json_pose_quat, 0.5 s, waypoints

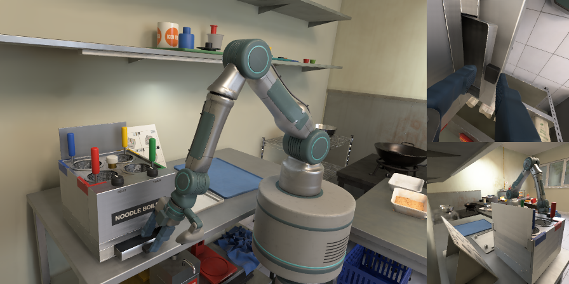R 88 546 49, 24 36 -90, -93 -17 -32, 42. Base. Camera -630 805 602, 82 -51 -27, -51 -86 6
{"arm": {"position": [0.088, 0.546, 0.049], "rotation": [0.223, -0.763, 0.606, 0.017], "gripper": 0.042}, "base": [0.000, 0.000, 0.000]}

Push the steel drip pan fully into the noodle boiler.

{"arm": {"position": [0.084, 0.546, 0.051], "rotation": [0.215, -0.757, 0.599, -0.147]}}
